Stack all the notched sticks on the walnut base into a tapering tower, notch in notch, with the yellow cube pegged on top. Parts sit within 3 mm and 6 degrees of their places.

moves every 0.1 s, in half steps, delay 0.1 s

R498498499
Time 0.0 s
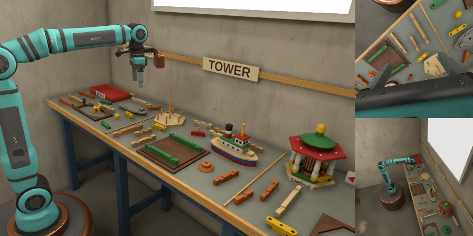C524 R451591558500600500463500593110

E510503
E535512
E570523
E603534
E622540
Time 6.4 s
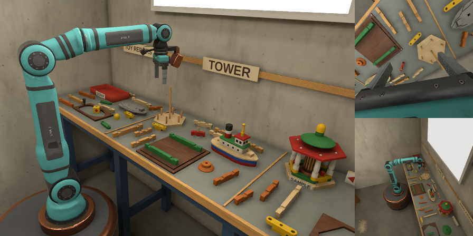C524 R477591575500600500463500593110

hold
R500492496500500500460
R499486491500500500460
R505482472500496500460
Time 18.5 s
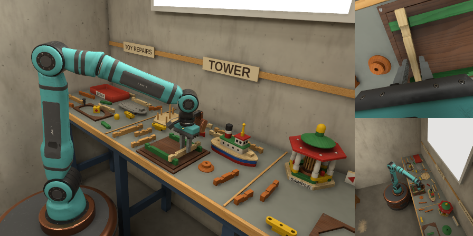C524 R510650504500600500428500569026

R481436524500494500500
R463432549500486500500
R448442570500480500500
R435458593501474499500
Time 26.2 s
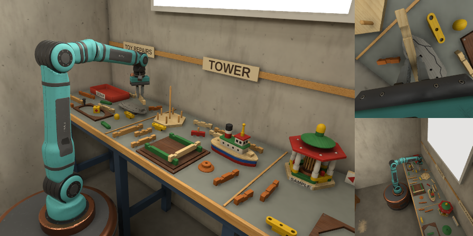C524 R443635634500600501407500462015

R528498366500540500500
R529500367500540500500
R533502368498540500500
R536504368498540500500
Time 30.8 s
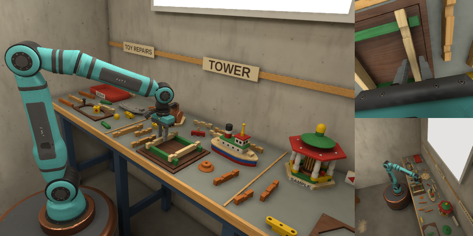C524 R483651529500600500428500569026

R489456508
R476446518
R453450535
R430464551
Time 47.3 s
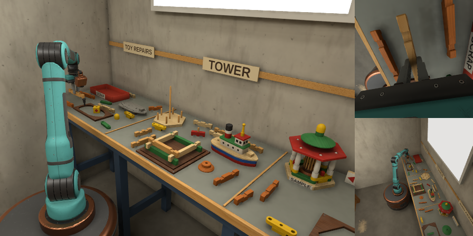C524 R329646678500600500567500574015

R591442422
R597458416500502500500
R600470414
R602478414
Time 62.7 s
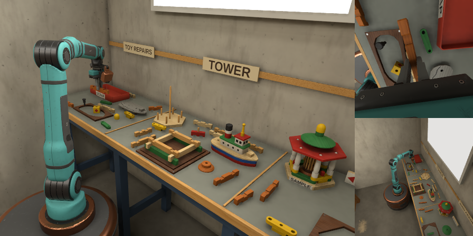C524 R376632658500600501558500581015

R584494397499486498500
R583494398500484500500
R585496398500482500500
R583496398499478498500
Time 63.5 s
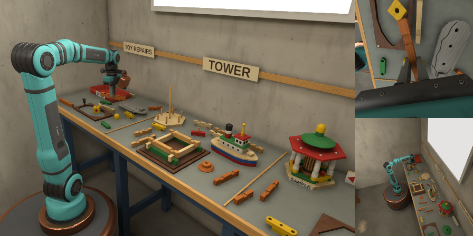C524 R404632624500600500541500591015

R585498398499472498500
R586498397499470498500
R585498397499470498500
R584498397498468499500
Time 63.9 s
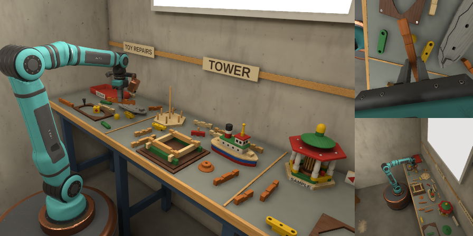C524 R421632604500600501523499597015

R585498399498466498500
R587498399498464498500
R585498398500464500500
R587498399500464500500
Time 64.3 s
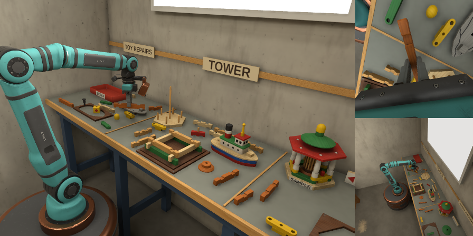C524 R434632589500600500506500600015

R587500398500464498500
R586500398498462498500
R584500398498460498500
R585500398498460498500
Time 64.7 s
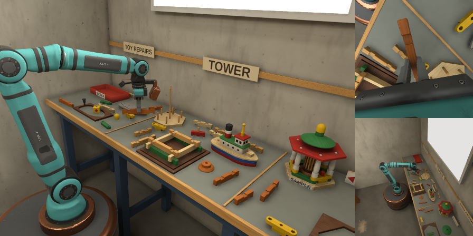C524 R450632571499600501484499599015

R586500398499458498500
R588500398499458497500
R587502399498456499500
R586504399500458500500
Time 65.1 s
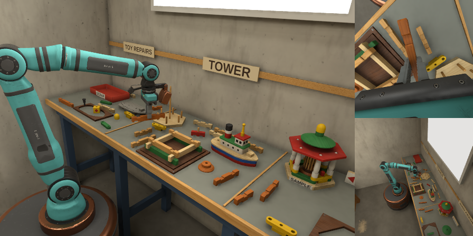C524 R466633550500600501457500590015

R582504404500458500500
R574506412498462499500
R560506430498468499500
R540510453498478499500
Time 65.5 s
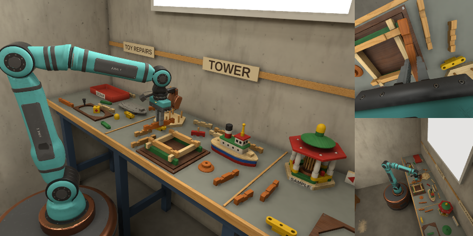C524 R481634533500600501436499577015

R524508474499488499500
R510504490499494499500
hold
hold
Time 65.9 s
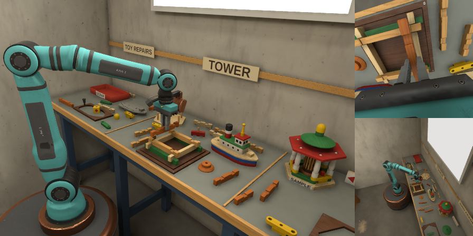C524 R487636527500600500428500570015

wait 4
R499498501
hold
hold
R496512499
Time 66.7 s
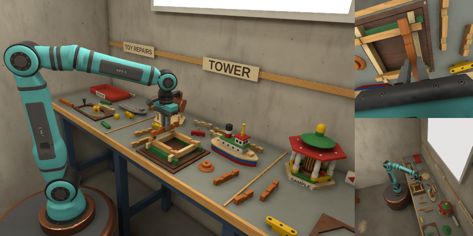C524 R487636527500600500428500569015

R494524500
R494532500
R497530500
R499524499
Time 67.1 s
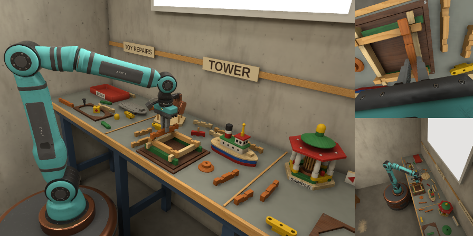C524 R486640527500600500428500569015

R499518499
R497512500
R497508500500500500511
R497506500
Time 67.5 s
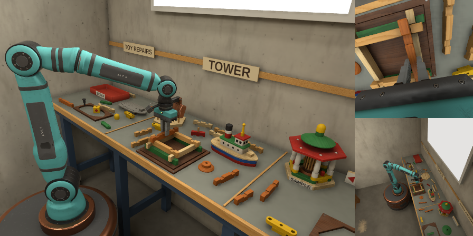C524 R486643527500600500428500569015

hold
hold
hold
R499486499
R497474500
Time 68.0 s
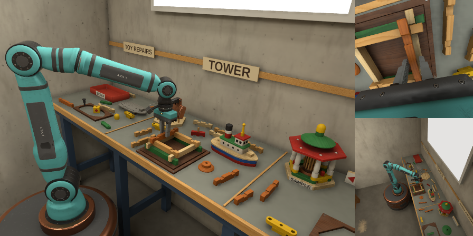C524 R486644527500600500428500569026

R491458505500498500500
R481450515500496500500
R458446532500490500500
R435450550500484500500
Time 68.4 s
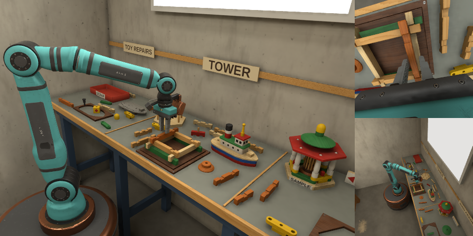C524 R486640528500600500428500569026

R412458567500476500500
R402468577500472500500
R396476581501472502500
R393482583501472502500
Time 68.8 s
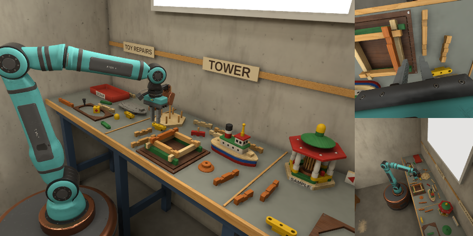C524 R472631538500600499419500559026

R392486584501472502500
R392488584503470501500
R393488584503470501500
R392490584503470501500
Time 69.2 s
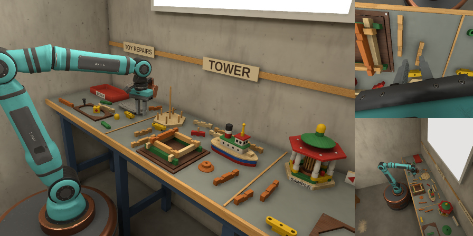C524 R456629551500600499411500546026

R392492584501472502500
R393492585501472502500
R393494586501472502500
R391492585502470501500
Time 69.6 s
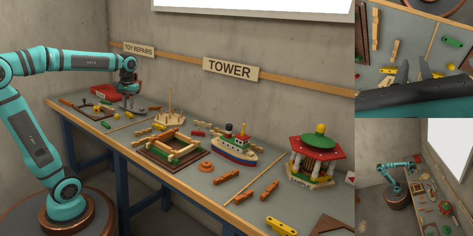C524 R435627568500600499404500527026

R390494584502470501500
R392494584502470502500
R393496586502470502500
R392496587502470502500
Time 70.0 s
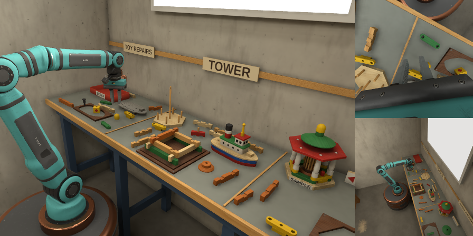C524 R416626583500600499400500509026

R392496585502472502500
R392496586500472502500
R392496586500472502500
R390496587502470502500
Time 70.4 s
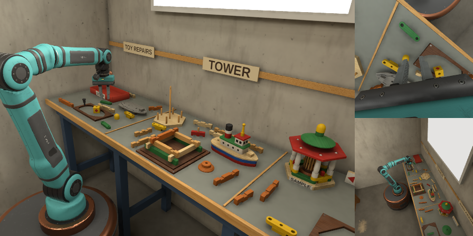C524 R397625598500600500400500492026

R390498585502470502500
R392498585502470500500
R393500585500470500500
R391500586501472502500
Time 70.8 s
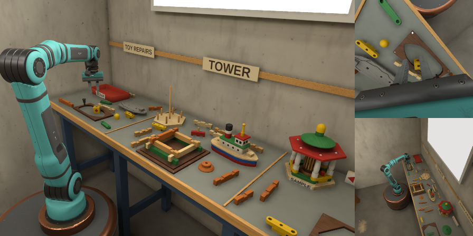C524 R378625613500600500404500474026

R391502584501472503500
R391502585501472503500
R393504585500470500500
R393506586499470502500
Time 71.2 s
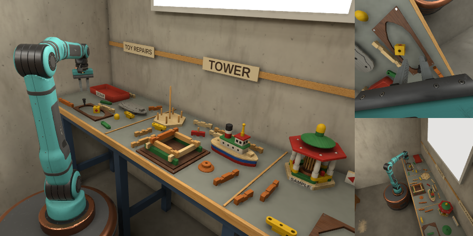C524 R360625628500600500410500457026

R391508585501470503500
R392510585501470503500
R393516583502472501500
R394524581502472501500
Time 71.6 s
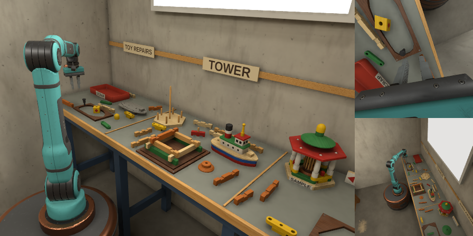C524 R341626643500600500419500441026

R399536578502474501500
R406550572502474501500
R425564559500480500500
R446572542500484500500
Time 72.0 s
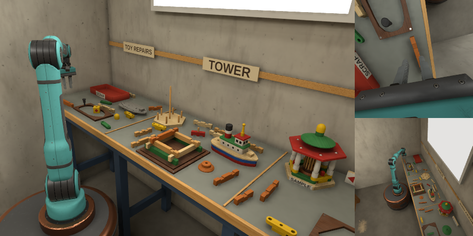C524 R323632658500600500430500429026

R471562521
R485544508501496501500
R494522500
hold
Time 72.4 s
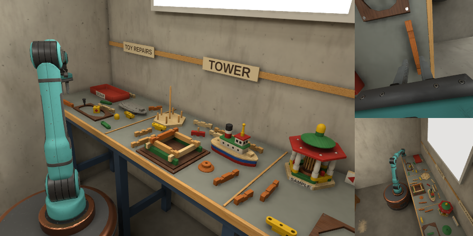C524 R316644664500600500435500424026

R499500498
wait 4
R499496496
hold
hold
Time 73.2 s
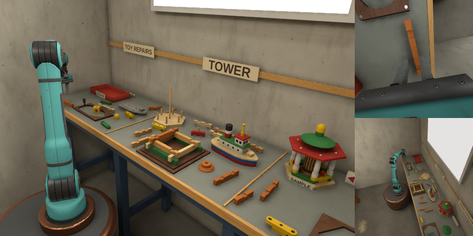C524 R316645664500600500435500424026

R499512493
R499528490
R498542488
R499546493
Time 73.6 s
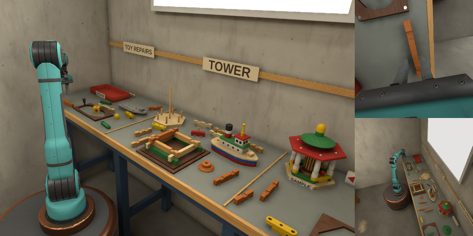C524 R316647663500600500435500424026

R499542496
R500536497
R500526497
R499518498
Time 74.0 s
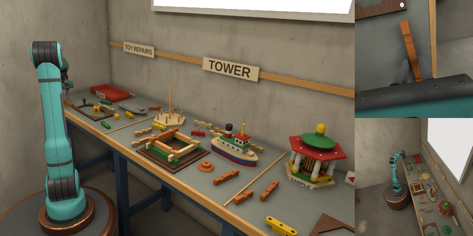C524 R316655662500600500435500424026

R499510498
hold
hold
R500498497500500500474
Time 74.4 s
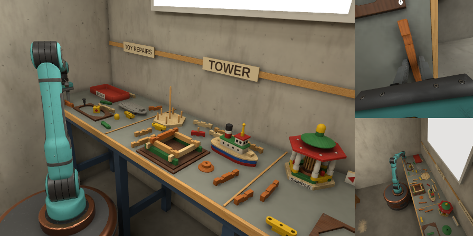C524 R316658662500600500435500424026

hold
hold
hold
R499494498
R500486497
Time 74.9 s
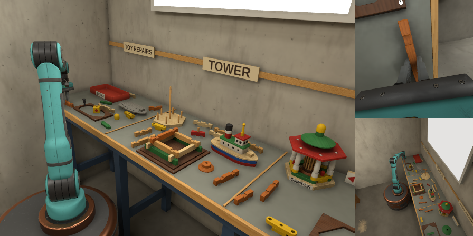C524 R316658662500600500435500424015

R502472496
R509446489
R520424480
R540410463
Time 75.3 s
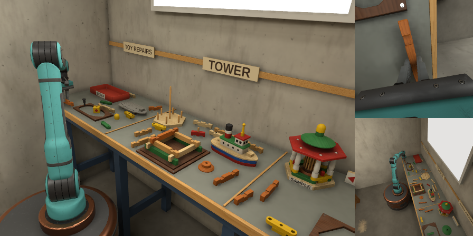C524 R316655662500600500435500424015

R561414448
R579426432
R591442425
R596458418
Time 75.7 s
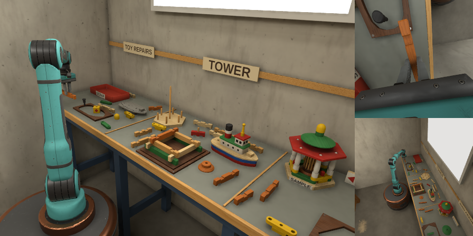C524 R324641656500600500435500424015

R599470416
R600476414
R602480416
R603484415
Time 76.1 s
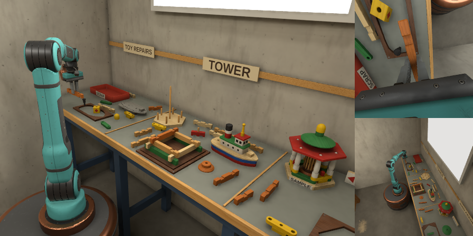C524 R343633640499600500435500424015

R603488415
R603490415500504500500
R603490415500506500500
R603492414500510497500
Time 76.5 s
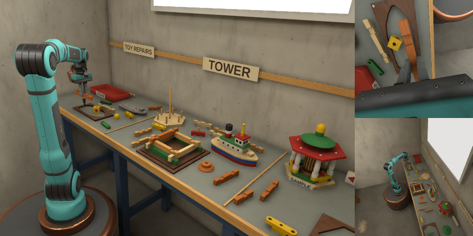C524 R362631625499600500435500424015

R603492414500512497500
R603494414500516497500
R603494414499518499500
R604496414499520499500
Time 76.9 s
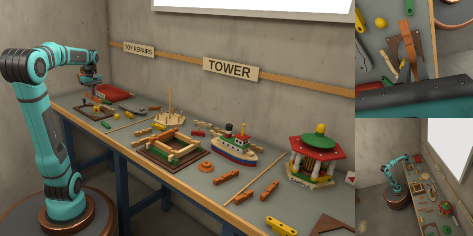C524 R380630610499600501430500429015

R604496414499522499500
R604496413500524497500
R605496415500526497500
R603496416500528497500
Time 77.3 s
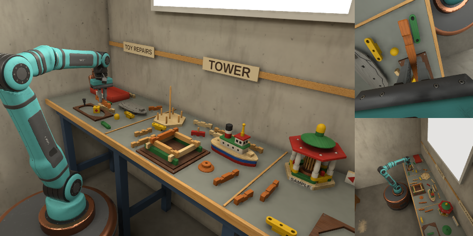C524 R398630595499600501421499439015

R604498417498528499500
R605498415498530499500
R605498416498532499500
R606498416497534496500
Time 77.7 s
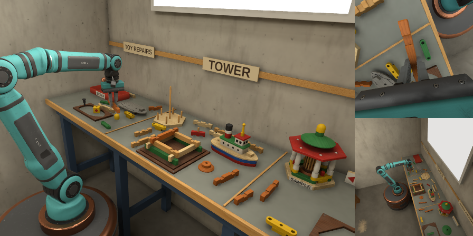C524 R417630580499600501412499453015

R604498414497534496500
R604500415497536497500
R605500416498536499500
R605500416498538499500
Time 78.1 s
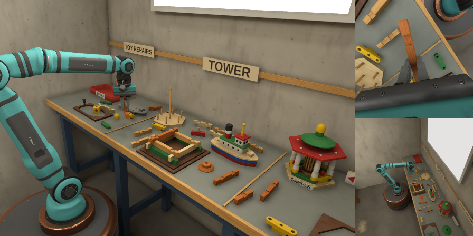C524 R435630565499600501404500473015

R607500415498538498500
R605500414498540498500
R605500414498540498500
R606500415498542498500
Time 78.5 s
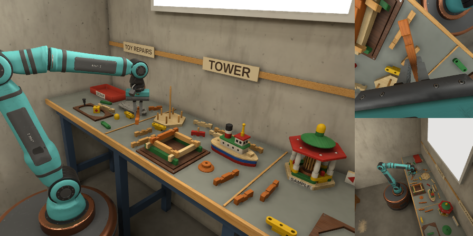C524 R454630550499600501400499496015

R604502414498542498500
R605502415498544498500
R607504415498544500500
R607506415498544498500
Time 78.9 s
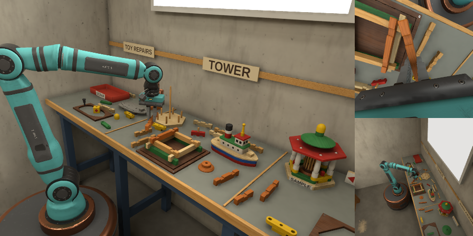C524 R472630535500600501402499521015

R606508415498546499500
R605508415497546499500
R601512418497546499500
R594516425499542498500
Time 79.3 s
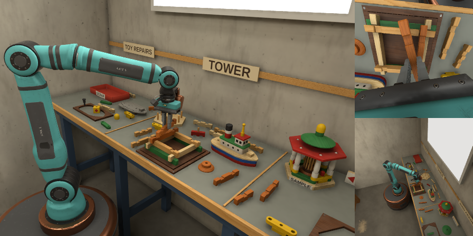C524 R488632522500600501410499544015

R580520435499538498500
R558518453499528498500
R537516470499518498500
R518510487
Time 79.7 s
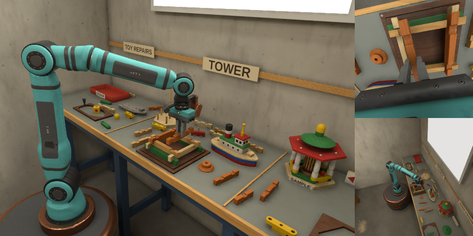C524 R504635509500600501424499565015

hold
hold
hold
hold
hold
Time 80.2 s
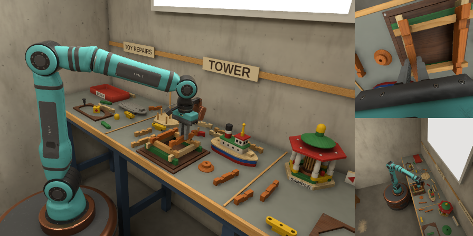C524 R508637506500600500428500569015

hold
R497498503
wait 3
R496506498499502501500
R494516497
